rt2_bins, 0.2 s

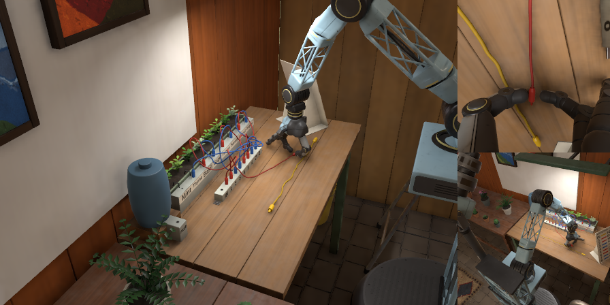R 641 -101 811, -1 -4 -100, 91 -41 1, 20, tips 0 -22 158, 30 125 157, 0 21 160, -30 124 158. Base. Camera 168 1403 1750, 40 -76 -51, -90 -44 -3

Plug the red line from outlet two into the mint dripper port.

0 128 128 123 129 128 128 222 128 128 128 128 128 128 128 128 128 128 128 128 128 128 128
